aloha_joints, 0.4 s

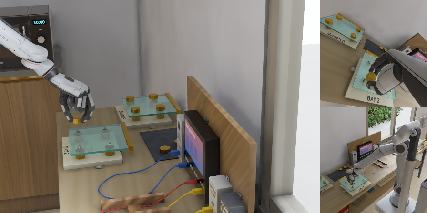R joints -28 1 133 -66 31 78, 523 174 120, 2 -1 -100, 99 -16 2, 29, tips 22 37 176, 34 88 179, 9 87 178, -15 61 79, -31 60 72. Torso joints 510. Base. Camera 554 -1736 829, 14 93 -34, 99 -16 -3
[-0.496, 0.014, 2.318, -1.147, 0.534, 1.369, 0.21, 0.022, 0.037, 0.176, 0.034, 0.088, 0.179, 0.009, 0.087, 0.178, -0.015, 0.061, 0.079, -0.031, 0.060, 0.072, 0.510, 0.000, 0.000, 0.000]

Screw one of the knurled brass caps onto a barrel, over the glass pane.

[-0.496, 0.029, 2.334, -1.144, 0.516, 1.377, 0.11, 0.026, 0.071, 0.165, 0.031, 0.068, 0.172, 0.008, 0.072, 0.171, -0.015, 0.062, 0.079, -0.031, 0.060, 0.072, 0.510, 0.000, 0.000, 0.000]
